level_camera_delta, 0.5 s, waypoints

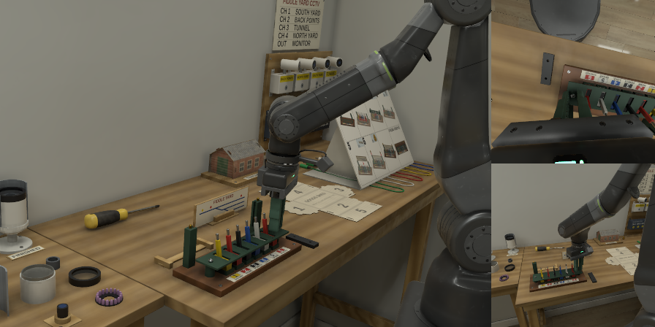R 97 432 1075, -1 100 0, -32 0 -95, 15. Base. Camera 486, 2 28 96, 100 -8 0

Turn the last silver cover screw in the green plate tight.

R500499500500500500485 B500500500
